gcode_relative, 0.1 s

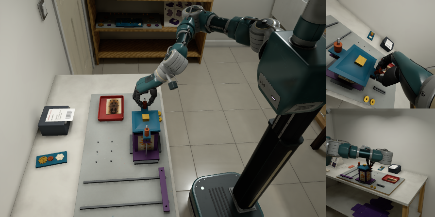R 496 -167 202, 3 0 -100, 99 -10 3, 14, tips 15 32 124, 24 60 125, 6 62 125, -10 43 56, -22 41 51. Base. Camera 609 552 916, -18 -68 -71, -98 20 6

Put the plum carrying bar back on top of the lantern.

G91 G1 X0.3 Y0.0 Z4.8 A0.0 B0.0 C0.0 S27.8
M100 (thumb) 0.0 -1.1 0.0
M100 (index) 0.0 1.6 0.0
M100 (middle) 0.0 1.1 0.0
M100 (ring) 0.1 -1.5 4.0
M100 (little) -0.2 -0.5 1.5
